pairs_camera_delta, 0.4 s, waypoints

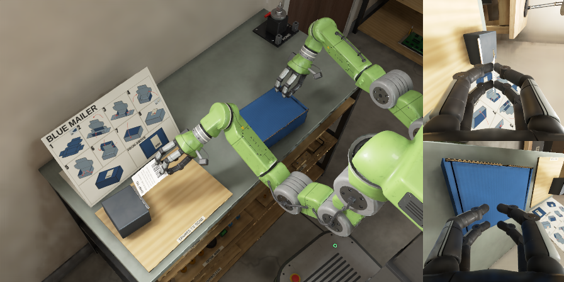R 264 -181 1569, -45 76 47, -62 11 -77, 12, tips 18 -14 147, 18 14 146, -18 14 146, -18 -14 147. L -154 80 1331, -76 62 19, -44 -28 -85, 0, tips 18 6 146, 18 -5 146, -18 -4 146, -18 7 145. Base. Camera 1338, 0 -55 -83

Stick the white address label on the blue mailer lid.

R: position x=+1 y=+0 z=+0 rotation rx=+0.0 ry=-0.1 rz=+0.1 grip=+1 thumb thumb_x=+0 thumb_y=+0 thumb_z=+0 index index_x=+0 index_y=+0 index_z=+0 middle middle_x=+0 middle_y=+0 middle_z=+0 ring ring_x=+0 ring_y=+0 ring_z=+0 | L: position x=+94 y=-53 z=+37 rotation rx=+0.0 ry=+9.9 rz=+14.8 thumb thumb_x=+0 thumb_y=-13 thumb_z=-7 index index_x=+0 index_y=+18 index_z=-9 middle middle_x=+0 middle_y=+19 middle_z=-10 ring ring_x=+0 ring_y=-17 ring_z=-9 | base forward=+0 left=+0 turn_left=+0.0
